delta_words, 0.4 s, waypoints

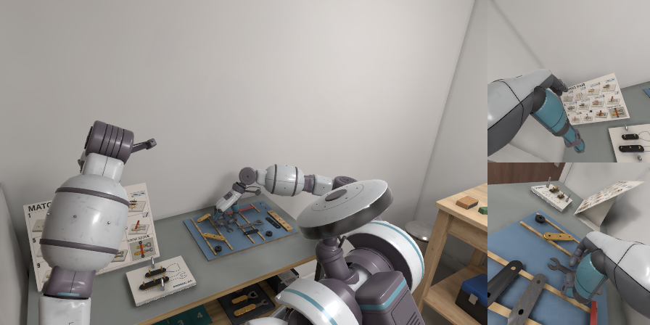R -56 872 1270, -3 100 -1, -87 -3 -50, 8, tips 24 38 132, 26 78 134, 9 54 92. L -367 435 793, -11 97 23, 71 24 -67, 119, tips 22 14 152, 30 -130 154, 6 -130 154. Base. Camera 884, 1 40 92, 100 -3 0

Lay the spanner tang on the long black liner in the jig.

R down 7 close 2t500501501i500498500m500500500 L right 0 B500500500
